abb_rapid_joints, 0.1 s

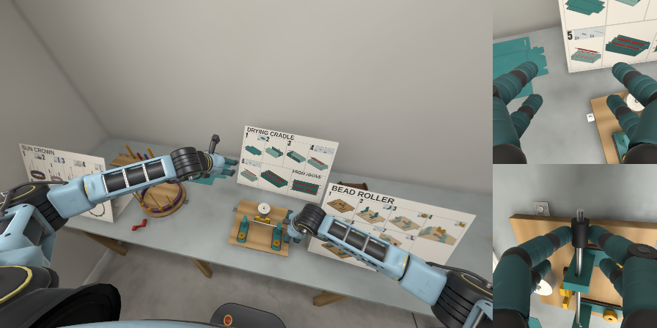R joints 40 34 -77 96 -144 66 67, 447 -93 73, 26 10 -96, -97 4 -26, 11, tips 19 -9 131, 19 18 133, -19 34 131, -19 -34 130. L joints 47 59 -64 117 -148 55 -40, 556 191 276, 70 -18 -69, -25 -97 0, 69, tips 19 42 131, 19 -42 131, -19 -42 131, -19 42 131. Torso joints 842. Base. Camera 132 17 761, 66 14 -74, 21 -98 0
T_ROB_R: MoveAbsJ [39.8,33.6,-77.1,95.8,-144.5,66.1,67.2], vmax, fine, tool0;
T_ROB_R: g_MoveTo 10.7;
T_ROB_R: Set_thumb [18.7,-8.6,131.0];
T_ROB_R: Set_index [18.6,18.3,133.3];
T_ROB_R: Set_middle [-18.6,34.0,131.0];
T_ROB_R: Set_ring [-18.6,-33.7,130.5];
T_ROB_L: MoveAbsJ [46.7,59.1,-63.7,117.3,-147.8,55.2,-39.9], vmax, fine, tool0;
T_ROB_L: g_MoveTo 68.6;
T_ROB_L: Set_thumb [18.7,42.5,131.4];
T_ROB_L: Set_index [18.6,-42.3,131.3];
T_ROB_L: Set_middle [-18.6,-42.4,131.2];
T_ROB_L: Set_ring [-18.6,42.3,131.2];
Set_torso [841.9];
Set_base [0.0,0.0,0.0];

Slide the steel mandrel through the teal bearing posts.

T_ROB_R: MoveAbsJ [40.9,33.6,-78.4,96.0,-144.1,66.1,68.3], vmax, fine, tool0;
T_ROB_R: g_MoveTo 0.0;
T_ROB_R: Set_thumb [18.6,-1.1,127.6];
T_ROB_R: Set_index [18.6,5.7,129.3];
T_ROB_R: Set_middle [-18.6,33.7,131.1];
T_ROB_R: Set_ring [-18.6,-33.1,130.4];
T_ROB_L: MoveAbsJ [46.8,59.1,-63.6,117.5,-147.6,55.3,-39.9], vmax, fine, tool0;
T_ROB_L: g_MoveTo 68.2;
T_ROB_L: Set_thumb [18.7,42.7,131.4];
T_ROB_L: Set_index [18.6,-42.0,131.3];
T_ROB_L: Set_middle [-18.6,-42.2,131.1];
T_ROB_L: Set_ring [-18.6,42.3,131.4];
Set_torso [840.7];
